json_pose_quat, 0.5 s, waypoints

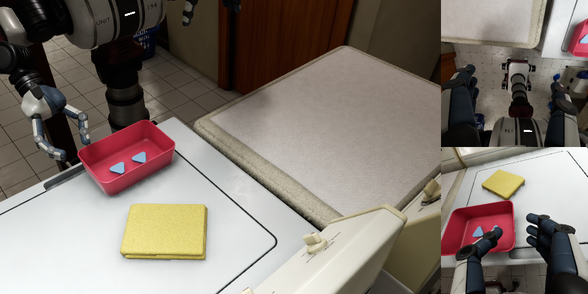R 503 -366 1151, 79 7 -61, 0 -99 -12, 41, tips 0 -30 145, 23 29 146, 0 29 146, -23 29 146. L 453 80 1319, 0 0 -100, 0 -100 0, 126, tips 0 76 145, 23 -74 147, 0 -74 147, -23 -74 147. Camera 1205 -544 1738, -55 49 -67, 66 75 1
{"right": {"position": [0.503, -0.366, 1.151], "rotation": [0.053, -0.897, 0.027, -0.437], "gripper": 0.041, "thumb": [0.000, -0.030, 0.145], "index": [0.023, 0.029, 0.146], "middle": [0.000, 0.029, 0.146], "ring": [-0.023, 0.029, 0.146]}, "left": {"position": [0.453, 0.080, 1.319], "rotation": [0.000, 1.000, 0.000, 0.000], "gripper": 0.126, "thumb": [0.000, 0.076, 0.145], "index": [0.023, -0.074, 0.147], "middle": [0.000, -0.074, 0.147], "ring": [-0.023, -0.074, 0.147]}}

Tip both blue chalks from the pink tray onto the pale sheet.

{"right": {"position": [0.516, -0.363, 1.135], "rotation": [0.054, -0.898, 0.028, -0.437], "gripper": 0.028, "thumb": [0.000, -0.023, 0.145], "index": [0.023, 0.021, 0.146], "middle": [0.000, 0.021, 0.146], "ring": [-0.023, 0.021, 0.146]}, "left": {"position": [0.453, 0.079, 1.319]}}
